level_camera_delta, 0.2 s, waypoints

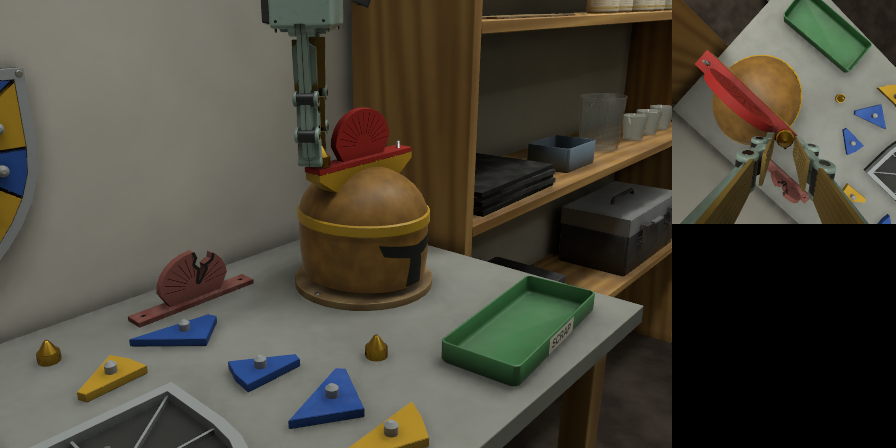R -38 182 902, 0 100 0, -15 0 -99, 33. Camera 420, -1 32 95, 100 3 0

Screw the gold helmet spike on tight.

R500500496500458500508
